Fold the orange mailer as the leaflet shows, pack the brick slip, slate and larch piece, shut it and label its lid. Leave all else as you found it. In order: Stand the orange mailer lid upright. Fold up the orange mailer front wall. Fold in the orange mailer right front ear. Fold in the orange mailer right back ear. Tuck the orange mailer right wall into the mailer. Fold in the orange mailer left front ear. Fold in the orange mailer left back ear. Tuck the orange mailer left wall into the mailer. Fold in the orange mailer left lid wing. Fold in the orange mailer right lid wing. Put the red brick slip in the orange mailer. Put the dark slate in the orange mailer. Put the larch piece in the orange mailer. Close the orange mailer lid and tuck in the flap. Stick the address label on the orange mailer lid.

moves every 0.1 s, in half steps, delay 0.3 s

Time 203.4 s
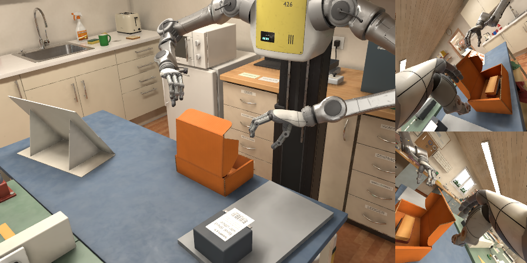C527 R470624560502577436530439427067t512509634i524592636m506593636r489593631e461588694 L543638505443582506580557479066t512491634i524408635m506408636r489408632e674590495

R467514478487496504500 L444466446488506522500
R482514473489498504500 L445474465491506519500
R514510466 L451488504494502511500
R541506460 L455500537
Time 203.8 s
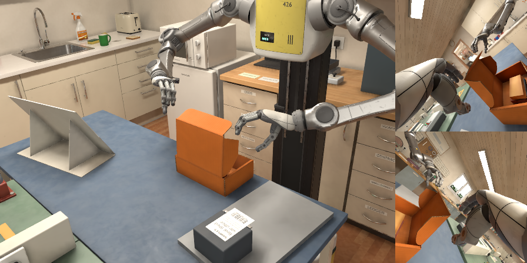C527 R462628555503570429534432435067t512509634i524592636m506593636r489593631e463597690 L529631492431572502568566469066t512491634i524408635m506408636r489408632e663591489

R551502460 L459504550
R550506466 L466508549
R547514475500498500500 L474514546500502500500
R543520483500496500500 L483520542
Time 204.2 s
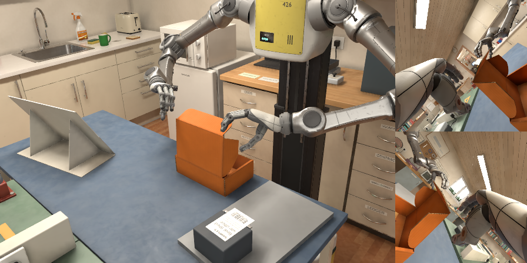C527 R466630547502568426535431437067t512509634i524592636m506593636r489593631e464604683 L518629494426567502563570466066t512491634i524408635m506408636r489408632e655599490

R541522486 L485522542500504500500
R539520496500494500500 L496520540500506500500
R538516516500488500500 L514516539500510500500
R536514530500486500500 L530514537500514500500t500499500
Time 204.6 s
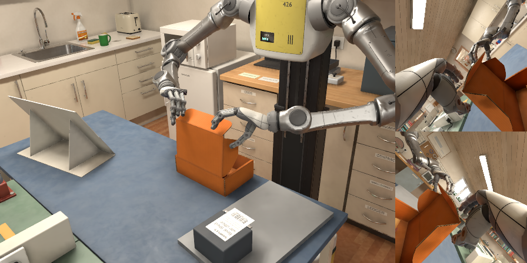C527 R475633541503568427536431438067t512509634i524592636m506593636r489593631e466609678 L512633503426568502563570465066t512491634i524408635m506408636r489408632e650606493

R535514536500484500500 L535516536500516500500
R537518536500482500500t500501500i501499499 L535518536500518500500
R537526536500482500500t500504500m500499499r500497500 L537524536500518500500
R536532538500482500500t500508500i500497500m500497499r500495500 L539530537500518500500t500498500
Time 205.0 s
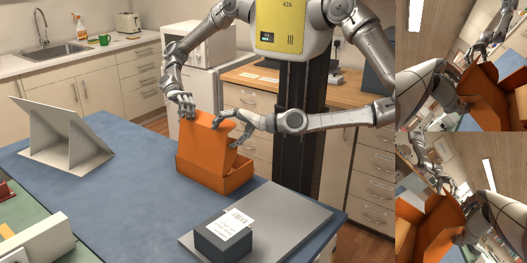C527 R483637544509568427541431441068t512509634i524593636m506593636r489593631e467608681 L516637511427568508560569460067t512491634i524408635m506408636r489408632e652604492

R538534541500482500500t500508500 L541534537500518500500
R531528533500486498500t500507500i500495501m500497500r500496500 L531526531502516498500
R517514517t500504500i500496500r500497500 L517514517502508498500
Rt499502500m500497500r500497500
